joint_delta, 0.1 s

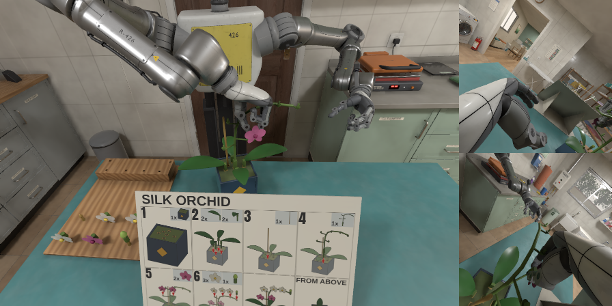R joints 115 47 -117 104 -22 26 115, 527 52 258, 6 5 -100, -6 100 4, 1, tips 16 37 134, 17 61 136, 7 49 67, -11 47 60. L joints -44 71 12 141 55 -1 86, 423 353 200, 34 -90 -26, -93 -36 0, 61, tips 12 -12 134, 25 -90 135, 6 -89 135, -11 -44 71. Torso joints 774. Base. Camera 1025 -40 593, -78 4 -63, 8 100 -5

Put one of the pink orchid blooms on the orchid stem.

R497498499501499495499499t500515495i502486495m500500500r500500500 L500500500500500500500501t500500500i500500500m500500500r500500500 B500500500
